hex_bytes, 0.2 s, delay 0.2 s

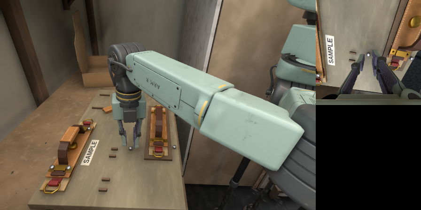R -60 372 387, 0 100 0, 98 0 19, 20. Base. Camera 436, 3 53 84, 100 -6 0

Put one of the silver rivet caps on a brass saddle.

8027FE84D800800800D44800800800
